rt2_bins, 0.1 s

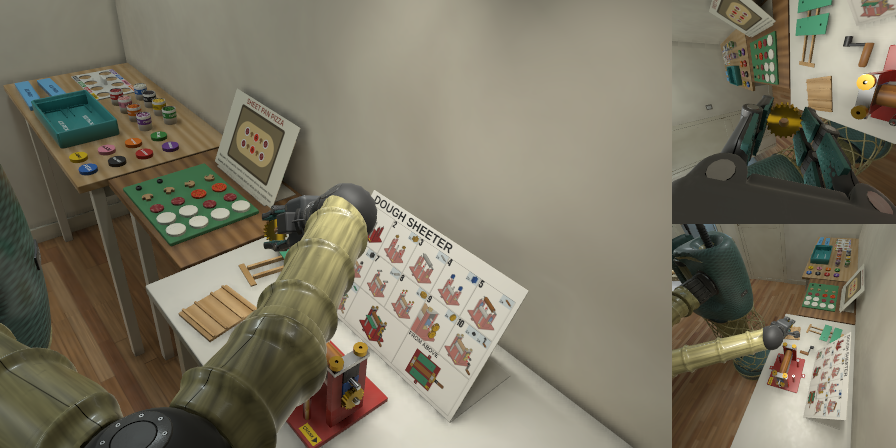R 602 -130 336, -18 78 -60, -18 -63 -76, 39. Base. Camera 341 -882 913, 36 73 -58, 91 -42 3

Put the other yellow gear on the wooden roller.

0 133 110 126 133 147 117 196 128 128 128
